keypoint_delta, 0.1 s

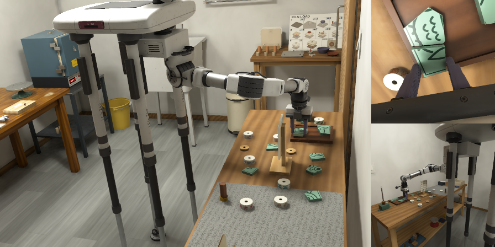R 440 831 1688, -1 100 -1, 90 0 -43, 45. Base. Camera 877, -4 40 92, 99 10 0

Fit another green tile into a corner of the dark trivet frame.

R500505500509500496491500504 B500500500
